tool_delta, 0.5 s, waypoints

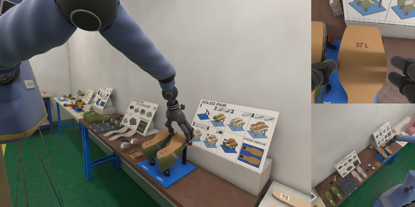R 143 332 790, 28 93 25, 68 0 -74, 88, tips 0 -56 177, 15 55 178, -15 55 178. Base. Camera 537, 1 19 98, 100 -3 0

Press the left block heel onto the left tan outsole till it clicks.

R490435472497505500470t500517493i500483494m500484494 B500500500
